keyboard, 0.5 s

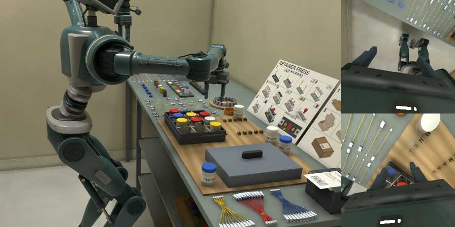R 213 444 1469, 2 100 7, 92 1 -40, 61. L -227 241 1751, 0 100 0, 41 0 -91, 110. Base. Camera 566, 1 34 94, 100 -4 0

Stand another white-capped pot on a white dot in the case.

R> d106 f4 w34 i2 q1 l1
